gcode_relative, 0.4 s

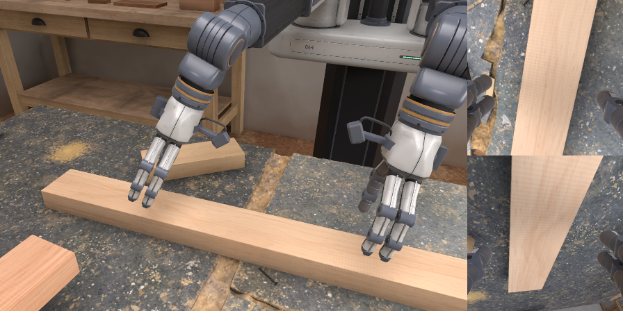R 792 -302 87, 26 -37 -89, 95 28 16, 107, tips 0 -63 146, 12 61 147, -12 61 147. L 785 45 93, 22 -19 -96, -97 -15 -19, 102, tips 0 60 145, 12 -60 147, -12 -59 147. Camera 1221 -7 431, -81 -29 -51, -35 94 2

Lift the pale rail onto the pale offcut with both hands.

T1 G91 G1 X2.6 Y-3.3 Z-30.1 A0.0 B0.0 C0.0 S93.4
T1 M100 (thumb) 0.0 9.0 1.2
T1 M100 (index) 0.0 -7.5 1.1
T1 M100 (middle) 0.0 -7.5 1.1
T2 G91 G1 X1.9 Y-1.6 Z-29.8 A0.0 B0.0 C0.0 S92.8
T2 M100 (thumb) 0.0 -7.4 0.6
T2 M100 (index) 0.0 4.5 1.0
T2 M100 (middle) 0.0 5.4 0.6
